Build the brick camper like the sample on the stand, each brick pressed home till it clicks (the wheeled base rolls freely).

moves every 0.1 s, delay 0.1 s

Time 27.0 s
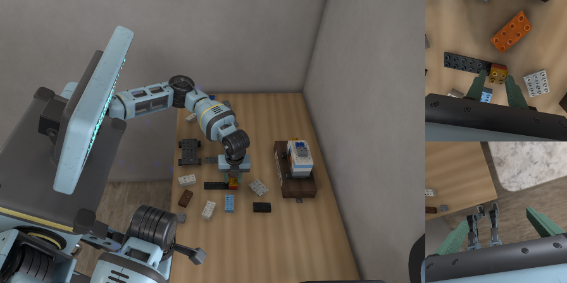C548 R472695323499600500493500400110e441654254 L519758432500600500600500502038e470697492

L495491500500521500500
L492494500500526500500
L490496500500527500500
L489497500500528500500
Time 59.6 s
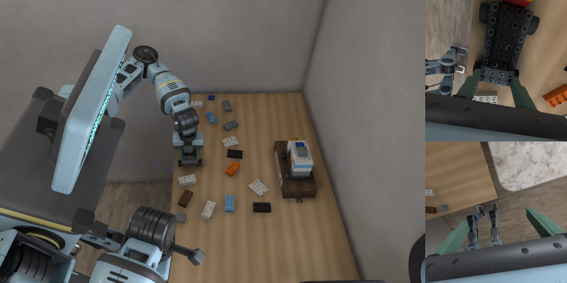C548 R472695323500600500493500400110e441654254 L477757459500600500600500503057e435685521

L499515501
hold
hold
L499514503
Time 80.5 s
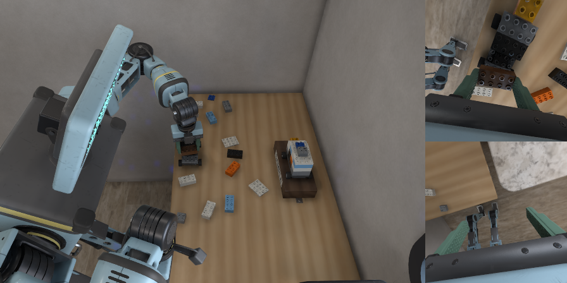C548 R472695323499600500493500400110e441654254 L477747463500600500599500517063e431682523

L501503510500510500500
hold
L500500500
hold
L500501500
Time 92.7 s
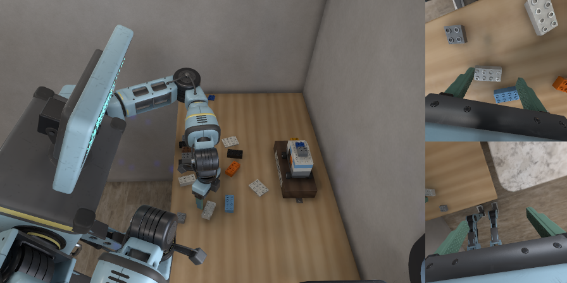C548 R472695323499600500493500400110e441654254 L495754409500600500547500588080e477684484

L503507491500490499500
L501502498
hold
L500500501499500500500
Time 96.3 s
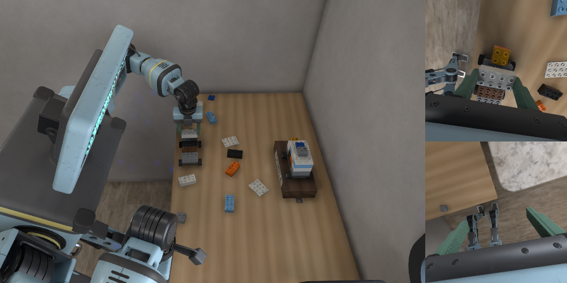C548 R472695323499600500493500400110e441654254 L476746483500600500600500504063e413683527

L500506501
L501511502
L501510502
L500507501
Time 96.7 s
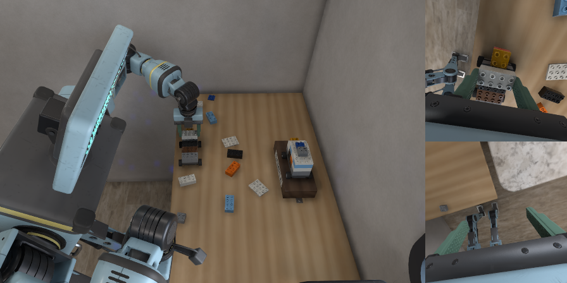C548 R472695323499600500493500400110e441654254 L476749483500600500600500505063e414684527

L499507500
L499510499
L499515499499500501500
L499519501
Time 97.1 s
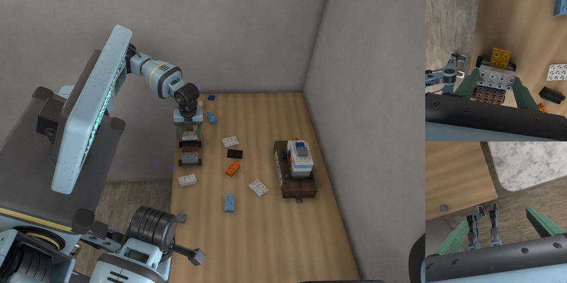C548 R472695323500600500493500400110e441654254 L477749483500600500600500504063e414684527

L498520502
hold
L498517502500500502500
L498517502
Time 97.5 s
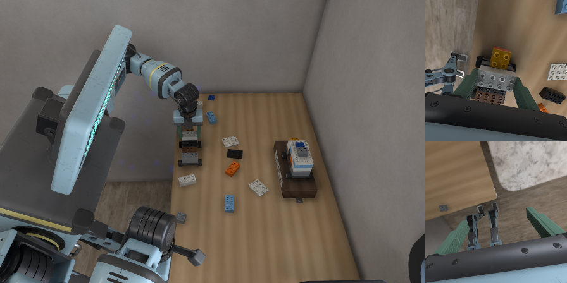C548 R472695323500600500493500400110e441654254 L477750483501600500600499504063e414684527

hold
L498516502
L499509502
L499501503500500501500
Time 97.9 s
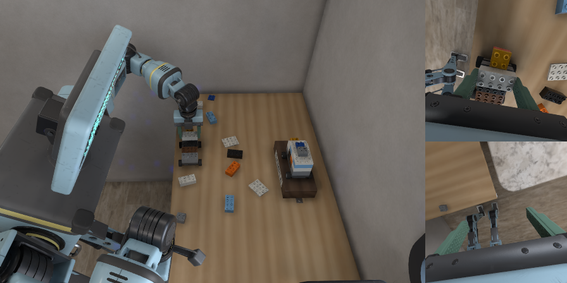C548 R472695323500600500493500400110e441654254 L477750483500600500600500504063e414684527

L500498502
L500496500
L500496499
hold
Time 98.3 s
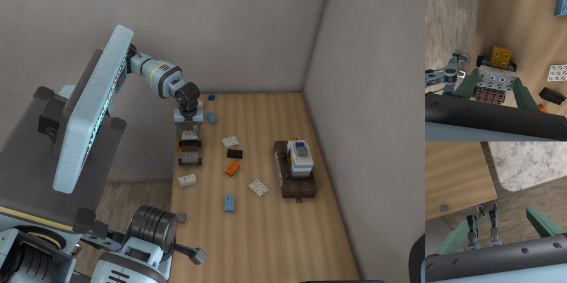C548 R472695323499600500493500400110e441654254 L477749483499600500600501504063e414684527

hold
hold
L500501501
L500502502501501499500
L500504502
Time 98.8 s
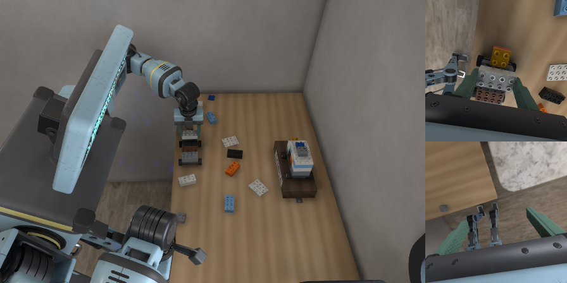C548 R472695323499600500493500400110e441654254 L477749484500600500600500504063e414684527

L499505501
L499507501499500501500
L499510500
L499513500
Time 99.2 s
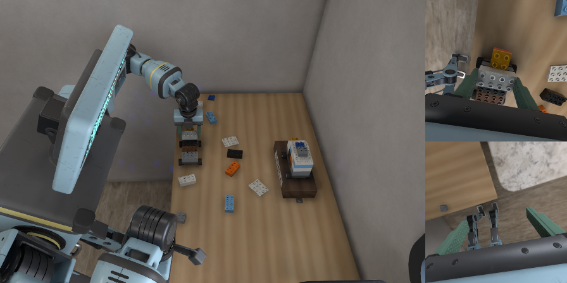C548 R472695323500600500493500400110e441654254 L476750484500600500600500504063e413684527

L499517500500500501500
hold
L499515502
hold
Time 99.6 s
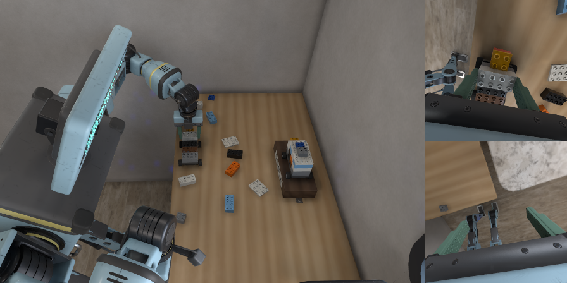C548 R472695323500600500493500400110e441654254 L476751483500600499600500504063e414684527

hold
L499508502
L500501503501500501513
L500500502
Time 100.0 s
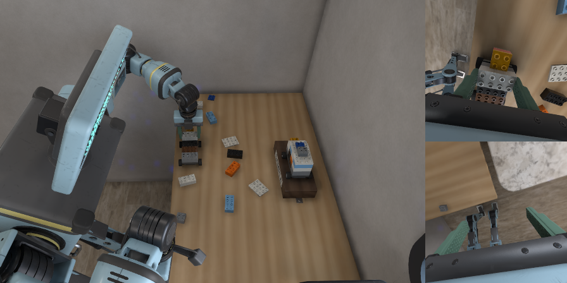C548 R472696323499600500493500400110e441654254 L476751484500600499600500504063e414684527

hold
hold
L500497500
L500488500
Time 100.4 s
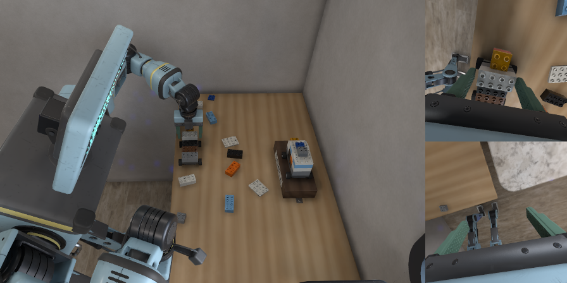C548 R472695323500600500493500400110e441654254 L476751484499600500600501504076e414684527

L501477500
L508469497500502500500
L518467494500503500500
L534479491500504500500
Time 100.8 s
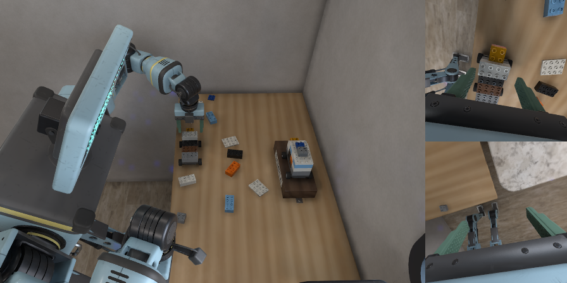C548 R472695323500600500493500400110e441654254 L479740483500600500600500502076e414683527

Re500500500 L545494488500504500500e545491489
L550507486500504500500e548491485
L550514487500504499504e547494482
L547523487500504500500
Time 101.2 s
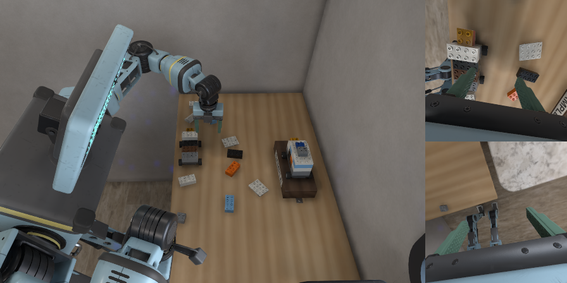C548 R472695323499600500493500400110e441654254 L499739478500600500600500496078e432680522

L546525487500503500500
L541527488500503499500
L535528490500504499500
L525525494500504499500
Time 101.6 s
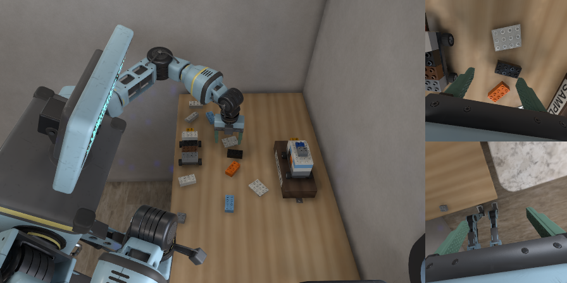C548 R472695323499600500493500400110e441654254 L517749473499600500600501491080e451681513

L515520496
L506511499
L501504500
hold
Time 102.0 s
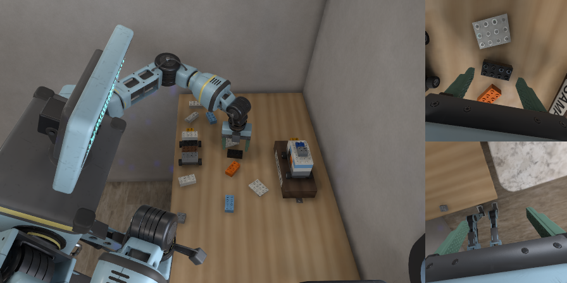C548 R472695323499600500493500400110e441654254 L523756471500600500599500488080e457684508

hold
L501508500500501500500
L501516500
L500519500
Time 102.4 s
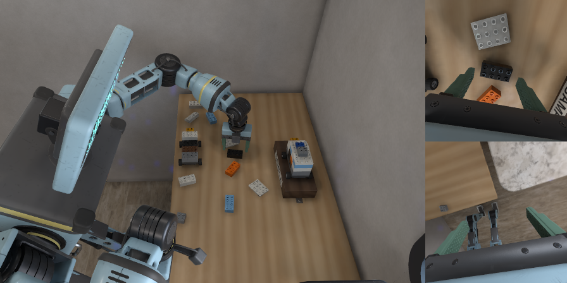C548 R472695323499600500493500400110e441654254 L523759472500600500599500487080e457685508

L500518500
L500512500
L500506500500500500460
L500502500500500500460
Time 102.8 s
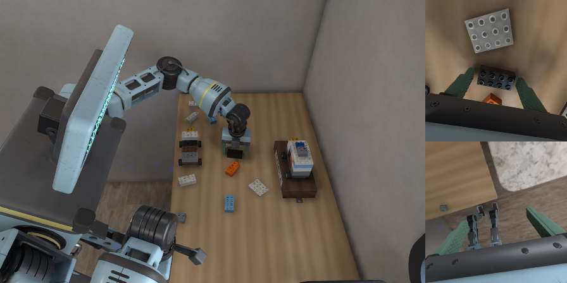C548 R472695323499600500493500400110e441654254 L523765472500600500599500487080e458687507

L500501500500500500460
L500500500500500500460e500496500
L500499500500500500490
L500493500500500500490
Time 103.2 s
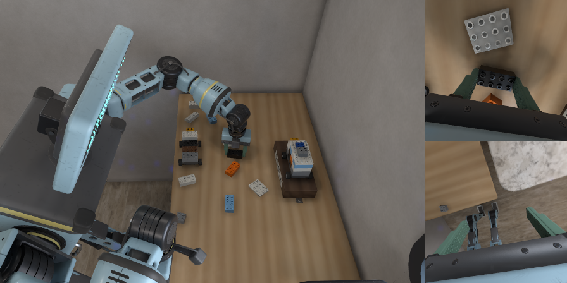C548 R472695323499600500493500400110e441654254 L523765472500600500599500487063e458687507

L498484500500500500490
L489470501500498500500
L477461502500496500500
L461462504500495500500
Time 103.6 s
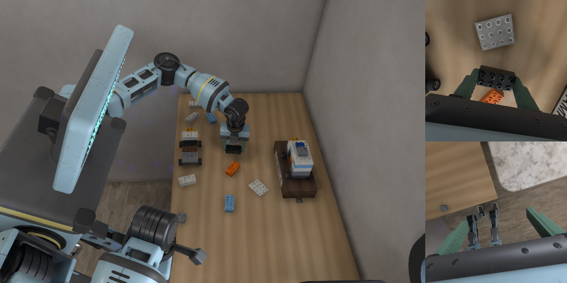C548 R472695323499600500493500400110e441654254 L520756472500600500599500489063e456684509

L450468505500495501500
L443475506500495501500
L441482506500496501500
L443489506500495501500
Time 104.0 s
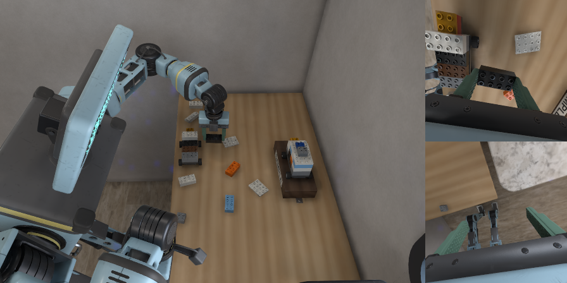C548 R472695323499600500493500400110e441654254 L498743474501600500600499496063e440681519

L448495505500495501500
L461503504500496501500
L475509502500497501500
L488508501
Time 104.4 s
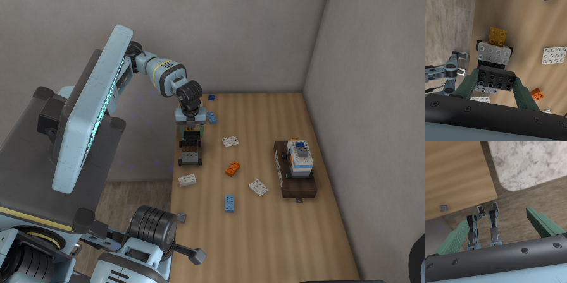C548 R472695323499600500493500400110e441654254 L479741476500600500600500503063e421682526

L496503500
hold
hold
L501508500
L501516499
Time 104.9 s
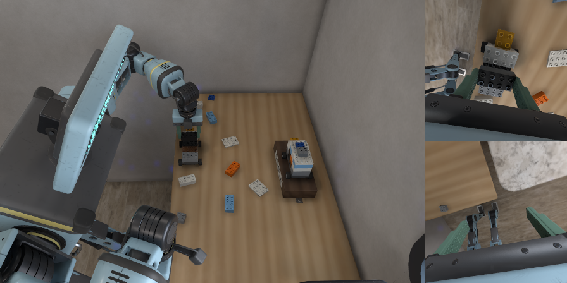C548 R472695323499600500493500400110e441654254 L477743476500600500600500504063e419683526

L501516500
L500511501
L500507502
L500505502
